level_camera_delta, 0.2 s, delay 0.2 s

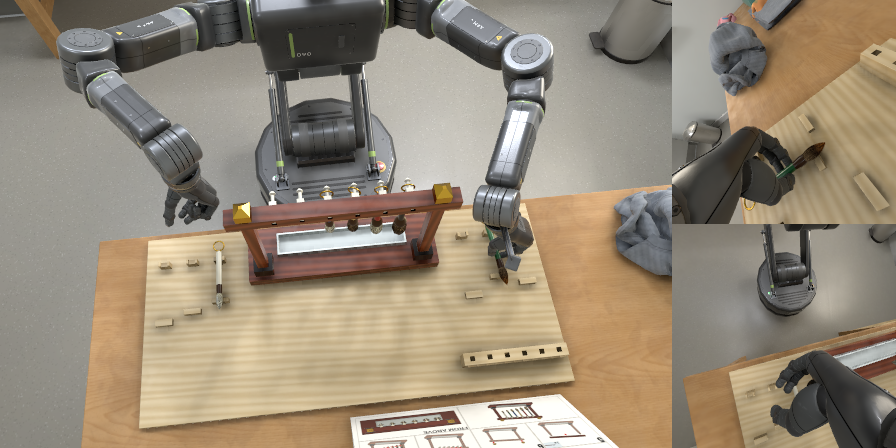R -324 920 428, -49 75 -44, 51 66 56, 23, tips 15 28 124, 24 66 125, 6 66 125, -10 40 66, -21 39 60. L 332 1054 404, -24 97 -2, -96 -24 -13, 8, tips 16 -38 123, 22 -61 124, 4 -60 124, -10 -40 66, -21 -39 59. Base. Camera 1090, -1 91 41, 100 2 0

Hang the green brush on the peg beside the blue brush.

R500500500500500500501t500500500i500500500m500499500r500500500l500499500 L500496500500500500492t500488496i499505498m499506497r500500500l501500500 B500500500
